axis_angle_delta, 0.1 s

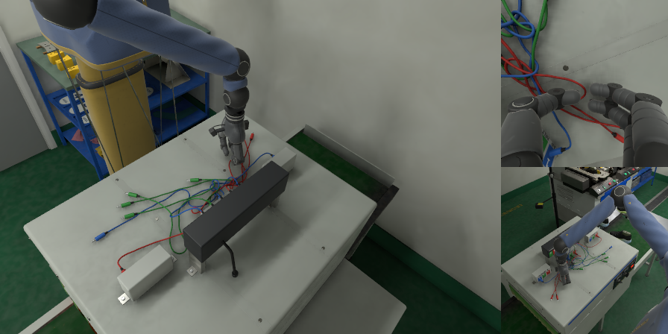R 752 -50 24, 0 0 -100, -91 41 0, 12, tips 0 -18 159, 15 17 160, -15 16 161. Base. Camera 1302 -660 887, -41 54 -74, 73 68 9

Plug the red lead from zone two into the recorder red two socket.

position: 0.0 0.1 -1.6; rotation: 0.10 -0.90 0.42 0.5; gripper: 1.2; thumb: 0.0 0.0 0.0; index: 0.0 0.0 0.0; middle: 0.0 0.0 0.0
base: 0.0 0.0 0.0
